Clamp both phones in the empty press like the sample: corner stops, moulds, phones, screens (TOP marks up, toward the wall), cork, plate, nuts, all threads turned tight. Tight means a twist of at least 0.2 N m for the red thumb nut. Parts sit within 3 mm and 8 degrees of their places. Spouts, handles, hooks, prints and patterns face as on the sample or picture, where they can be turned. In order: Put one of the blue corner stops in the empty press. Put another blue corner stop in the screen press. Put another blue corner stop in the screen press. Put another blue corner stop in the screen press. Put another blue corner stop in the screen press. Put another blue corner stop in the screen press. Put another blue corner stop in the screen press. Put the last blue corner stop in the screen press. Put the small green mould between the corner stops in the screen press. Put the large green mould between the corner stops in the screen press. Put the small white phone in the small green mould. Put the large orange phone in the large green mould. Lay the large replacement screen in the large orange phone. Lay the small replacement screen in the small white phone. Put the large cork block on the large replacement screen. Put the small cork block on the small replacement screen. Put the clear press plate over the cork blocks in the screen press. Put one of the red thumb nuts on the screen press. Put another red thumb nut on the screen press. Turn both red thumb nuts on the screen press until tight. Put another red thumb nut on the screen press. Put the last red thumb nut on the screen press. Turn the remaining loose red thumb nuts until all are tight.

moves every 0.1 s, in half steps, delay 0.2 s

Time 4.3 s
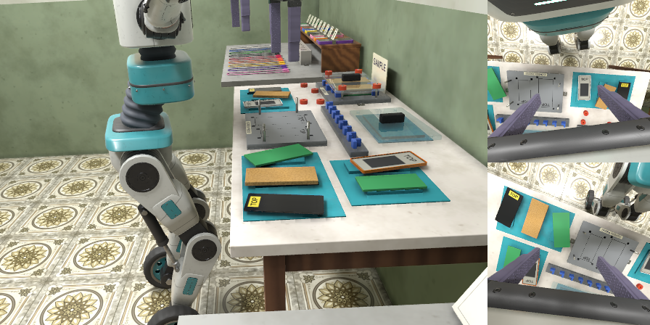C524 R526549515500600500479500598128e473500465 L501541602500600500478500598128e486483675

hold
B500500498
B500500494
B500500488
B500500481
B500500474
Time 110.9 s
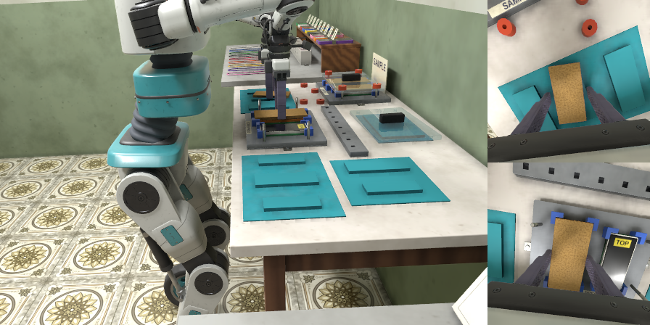C524 R529604573500600500501500400076e530512502 L528609653501600499475499403081e465525692

hold
L500500500500500500496
R500498500 L500498500
R500486500 L500486500
R502472498 L500470498
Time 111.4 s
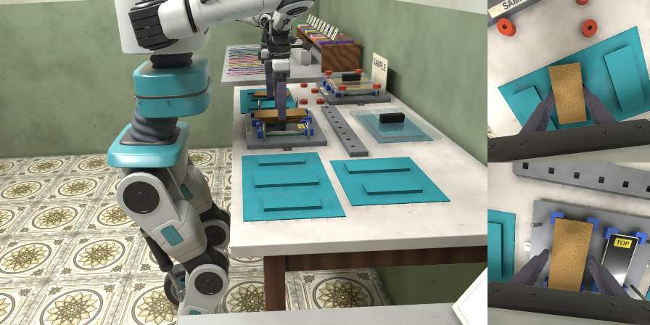C524 R529604573500600500501500400089e530512502 L528609653501600499475499403064e465525692

R507454495500500498500 L502444484
R517446490500500496460 L500422466502498500500
R541460477501500494460 L501420440502496500500e535472492
R565480465499500490460 L502434418500494500500e558464487
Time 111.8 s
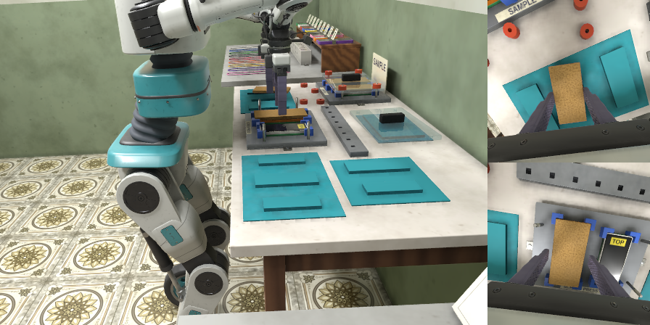C524 R530596572501600500501500400089e529507499 L528600650501600499475500403064e466523692

R580494455499500488460 L503460406500494502500e573458481
R586498452499498488479 L502484402500494502500e582464474
R591500448500498486500 L500494399498494500500e580466467
R589500448500500484500 L500500399498492500500
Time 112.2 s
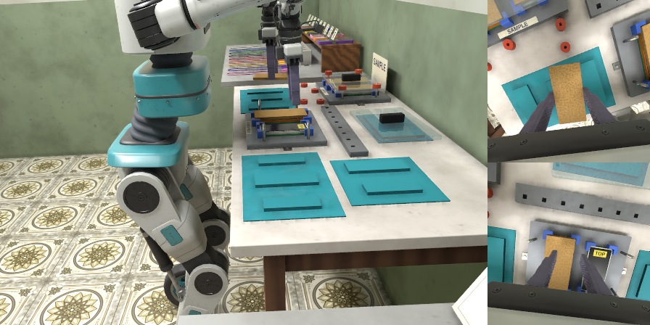C524 R546592563510600500501500400042e529505491 L528587630501600501480501402064e481515688

R589500450500500484500 L502500402498492500500
R591500450500500486500 L502500402498494500500
R591500450502500486500 L502500402498494500500
R589498450502498484500 L502500402498492500500e575474426
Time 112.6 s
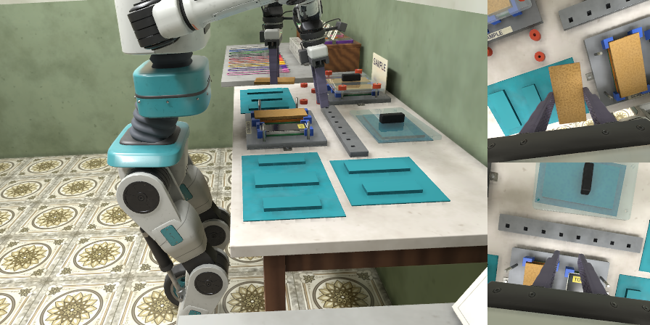C524 R563592553519598500502499400042e528506483 L528587611501600501484501401064e500509677

R589498450500498484500 L502500400498492500500e570474420
R588498452500500484500 L504500402498494500500
R591498450500500484500 L502500402498494500500
R589500450500500486500 L502500402500494500500
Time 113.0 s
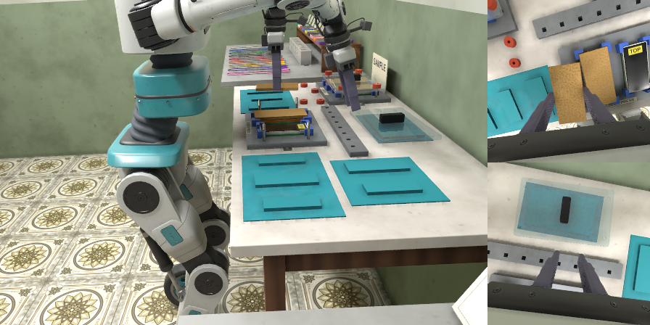C524 R585592540531595501503500400042e527508477 L528587586501600500490500400064e516504658

R586502452502500486500 L502500402500494500500
R580508455502498486500 L502502402498492500500
R561514465499498488500 L502512402498492500500e529502407
R539520480499500492500 L504524404498494500500e523508406
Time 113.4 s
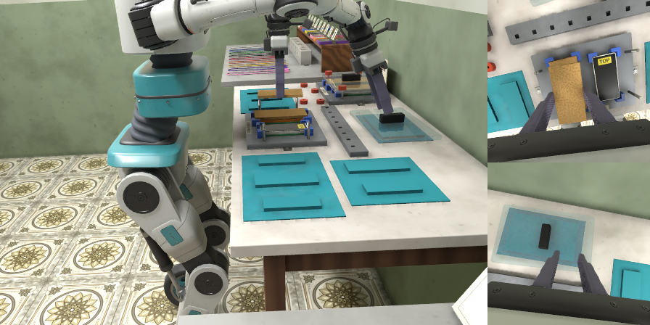C524 R602592531539592501503500400042e528513475 L528587567500600501495501400064e526503637

R519514492 L502544420498496500500
L501556440498496500500
L502548464
L502532486
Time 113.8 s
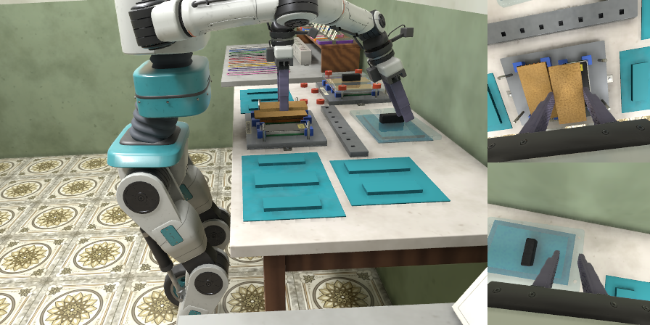C524 R609596526543590501503500400042e528515475 L528596547500600501500501400064e531507618

L500516498
hold
hold
hold
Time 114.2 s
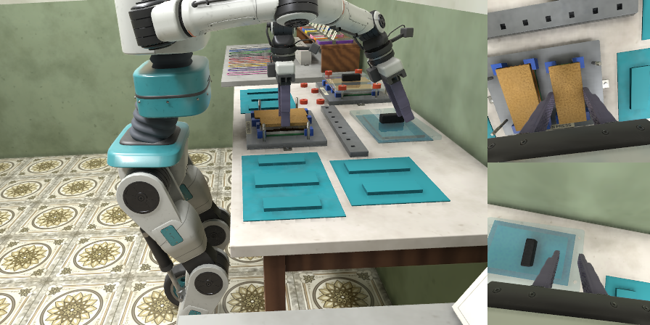C524 R609595527544590501503500400042e528515475 L529601545500600500500500400064e531510616

L500502500
L500506500
L500510500
L500512500
L500512500
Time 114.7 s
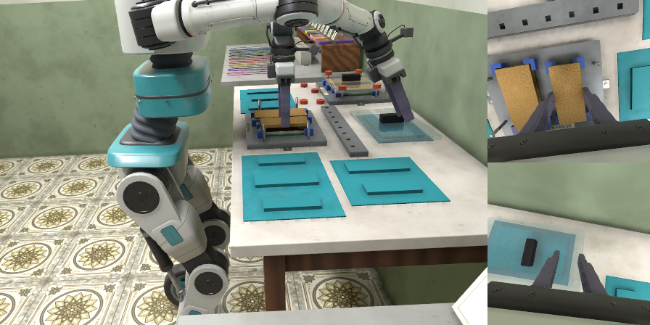C524 R609595527544590501503500400042e528515475 L529602545500600500500500400064e531511616

L500510500
hold
hold
L500500500
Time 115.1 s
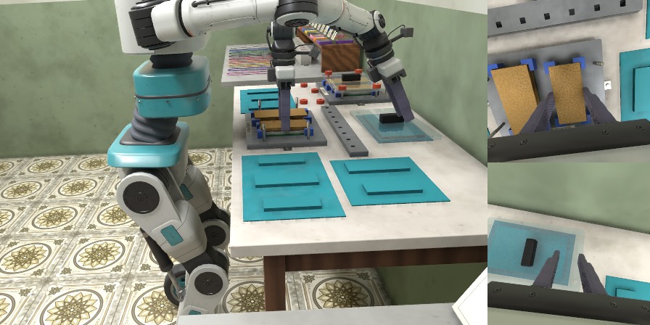C524 R609595527544590501503500400042e528515475 L529604545500600500500500400064e532512616

hold
L500500500500500500513
hold
hold
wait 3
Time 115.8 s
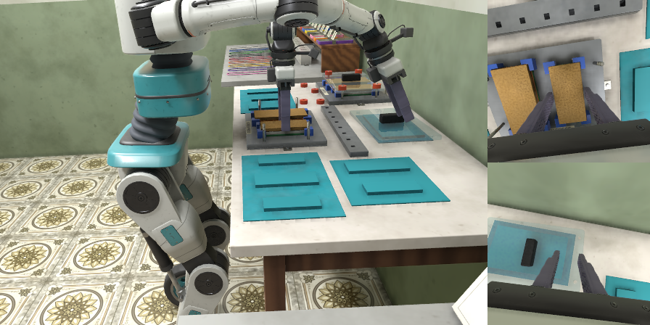C524 R609595527544590501503500400042e528515475 L529604545500600500500500400077e532512616

L500498500
R500498500 L500488500
R500496500 L500474500
R501492508 L503452506
R500492518e502492514 L506436517500500500464
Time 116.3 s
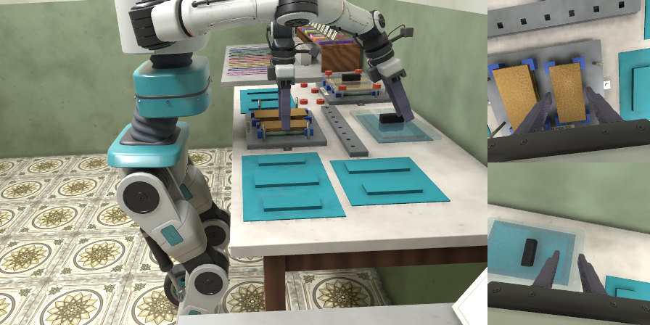C524 R609595527544590501503500400042e528515475 L529600545500600500500500400077e531510616

R499496542e506494533 L518442536
R500500564e510500554 L528458556500498500500
R498502580 L534478573
R498502582 L539492581502498500500
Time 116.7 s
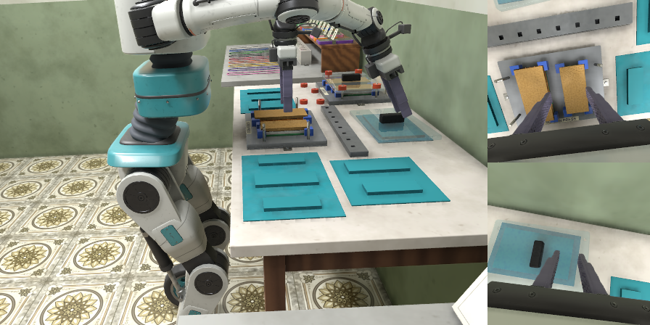C524 R609594537544590501503500400042e530514482 L533588554501600499500499400068e529504626

R500504570 L540500583
R500506552 L542500584
R501506528 L540502583500498500500
R501504508 L540502583
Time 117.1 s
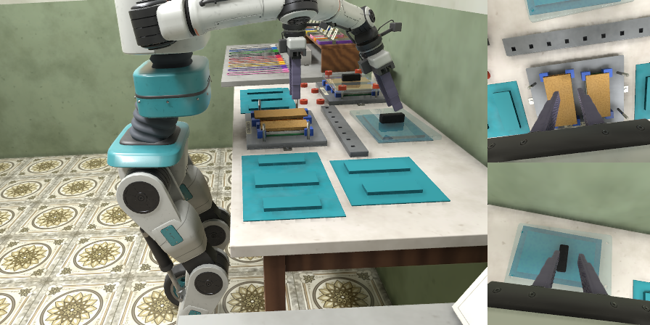C524 R609595550543590501503499400042e531517496 L541588570500600500501500400041e525505642

R500502500 L540500583
L540500583502498500500e472502549
L540500583
L540500583
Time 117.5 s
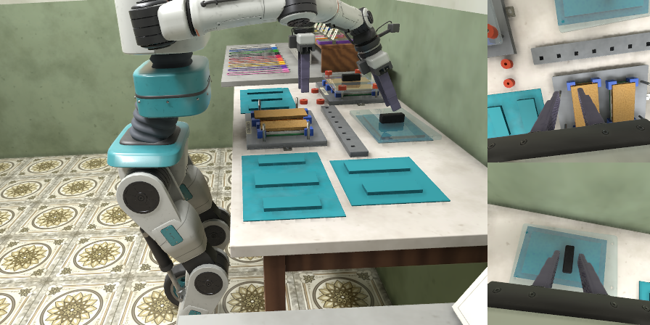C524 R609595552544590501503500400042e531517497 L551588591500600500503500400041e519507656

L540506583
L540512583500498500500
L540530583
L540548583502498498500
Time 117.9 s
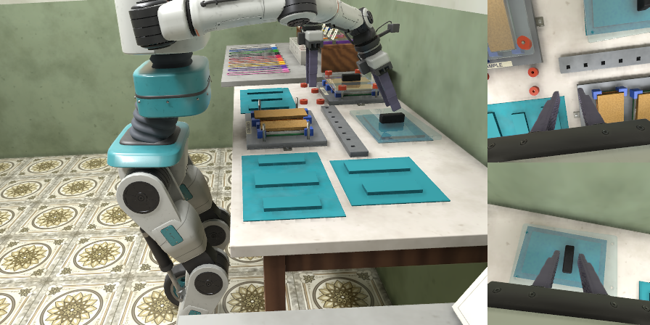C524 R609595552544590501503500400042e531517497 L560590609500600499504499400041e513510665

L539560579
L536562571e495522509
L526548551500498500500
L516528532
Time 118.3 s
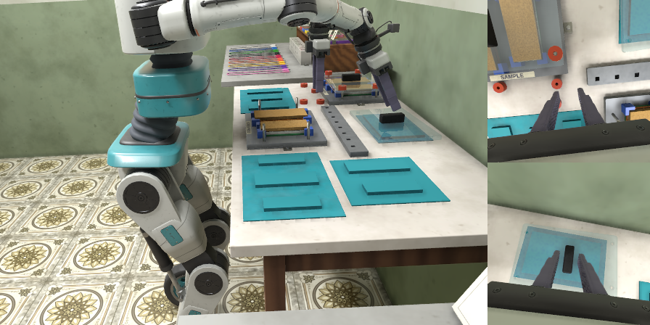C524 R609595552544590501503500400042e531517497 L568601624500600500504500400041e510516669

L506512515
L502504504
hold
L500500500
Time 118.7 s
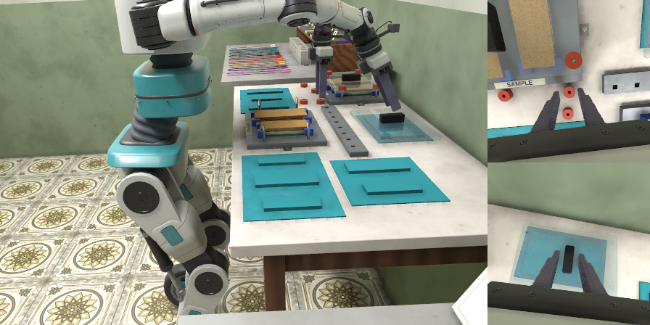C524 R609595552544590501503500400042e531517497 L570605628500600500505500400041e510517669

hold
R500506500502498500500
R500512498
R500520496
R500526498
R500530500
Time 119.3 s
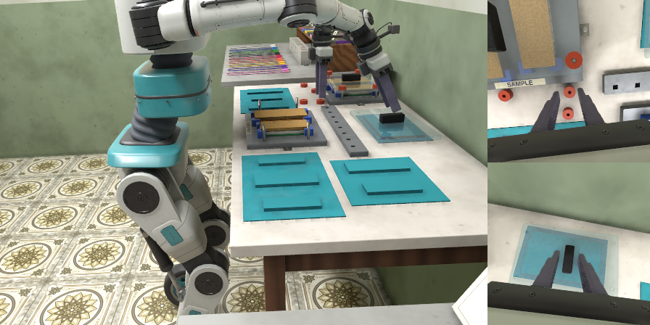C524 R609597551544590502504501400042e531519496 L570605628500600500505500400041e510517669

R500528502
R500522500
R500516500
hold
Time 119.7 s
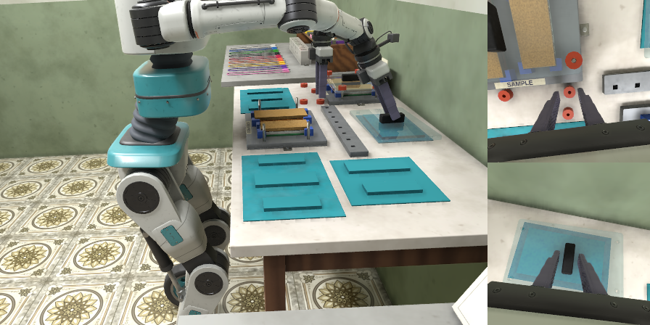C524 R609604551544590502504500400042e531522497 L570605628500600500505500400041e510517669

hold
hold
R500500500500500500473
hold
hold
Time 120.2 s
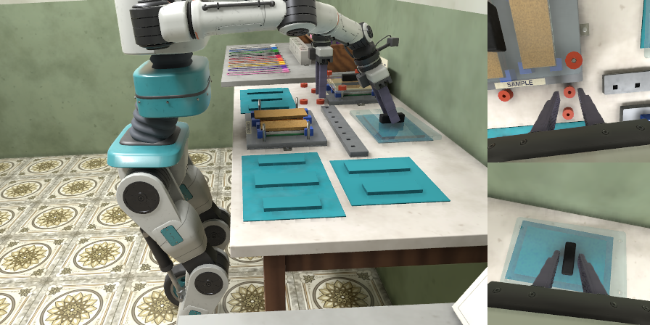C524 R609605551544590502504500400042e531523497 L570605628500600500505500400041e510517669

hold
R500500500
hold
R500494500
R500484500
R496464500
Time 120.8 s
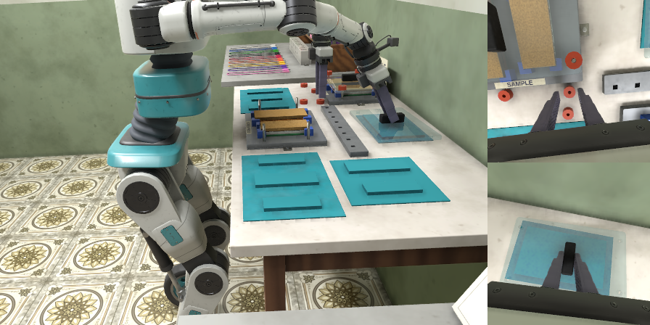C524 R609605551544590502504500400023e531522497 L570605628500600500505500400041e510517669

R488442501
R471426503
R451422504
R429436508
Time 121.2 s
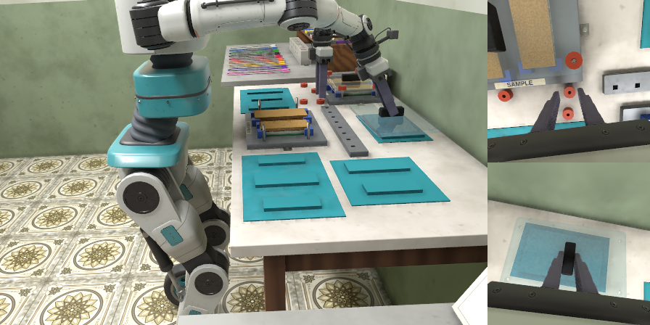C524 R607596551544590502504501400023e531515493 L570605628500600500505500400041e510517669

R410456509
R398476510500502500500e485448474
R394490509
R394498509500502502500
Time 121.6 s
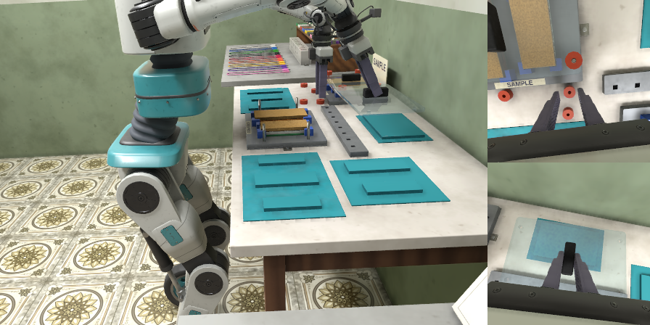C524 R591583553544590502504501400023e528503486 L570605628500600500505500400041e510517669

R394502507
R394500509500502502500
R394500511
R394500511498502502500
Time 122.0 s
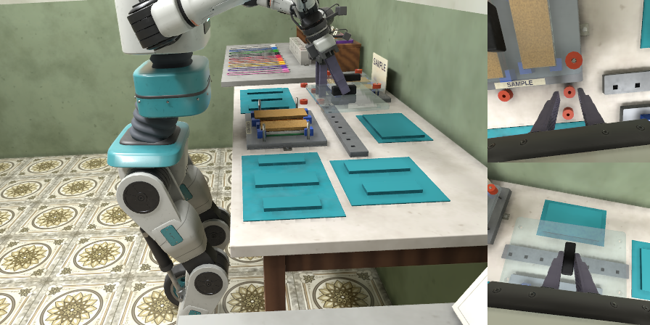C524 R568583555544590502503501400023e526497484 L570605628500600500505500400041e510517669

R394502509e494478530
R398500510e492476533
R404502511500502502500
R423508507
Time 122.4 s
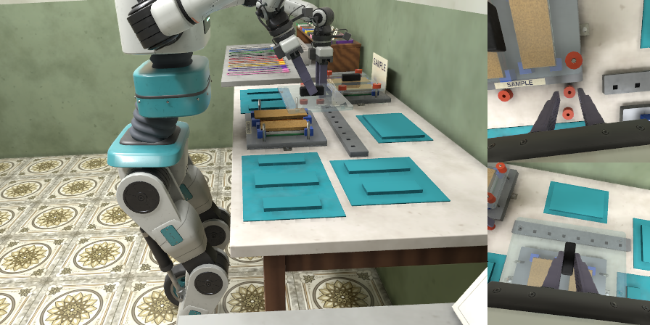C524 R543583558544590501501500400023e524493490 L570605628500600500505500400041e510517669

R443520505
R465526504500500500500
R484524502
R494514501
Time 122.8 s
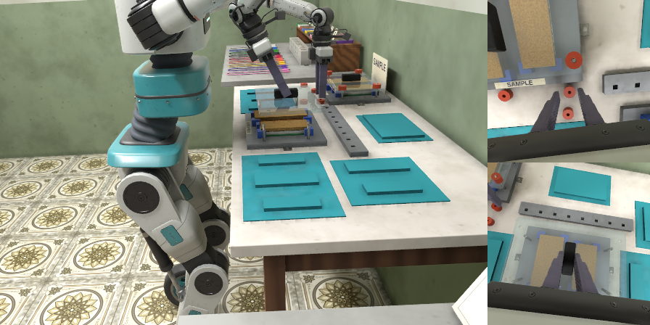C524 R530586559544590500500500400023e525493496 L570605628500600500505500400041e510517669

hold
R500500500
hold
hold
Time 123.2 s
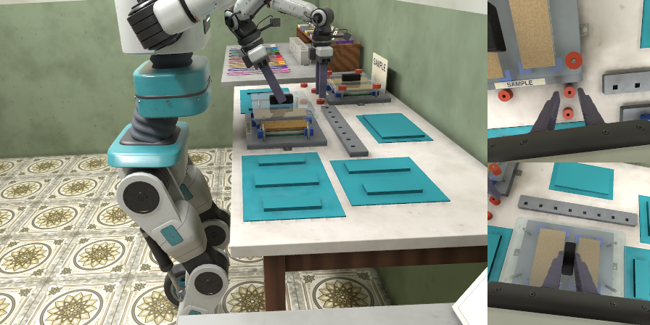C524 R529589559544590500500500400023e525494497 L570605628500600500505500400041e510517669

R500502500 L500504498
R502504498500502500500 L498508496
R502508500 L498512498
R500510500 L500516500
R498512500 L502518500
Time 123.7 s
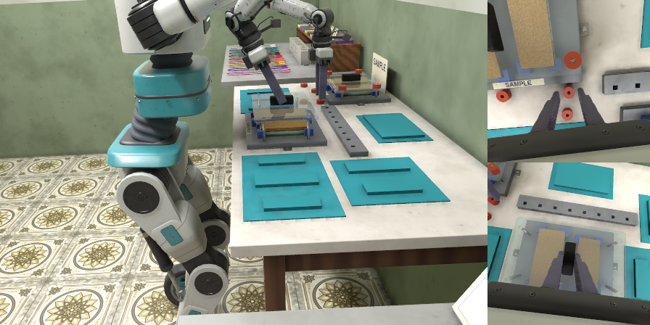C524 R529590559543590500499500400023e525495498 L569607628500600500505500400041e511518669

R500510500 L500518500
R500508500 L500514500
R500504500 L500508500
R498502500 L500504500
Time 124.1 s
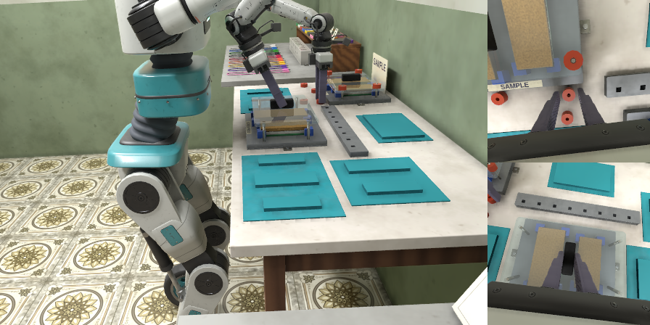C524 R529592559543590500499500400023e526497498 L570611628500600500505500400041e511520669

hold
hold
hold
R500504500
R500508500
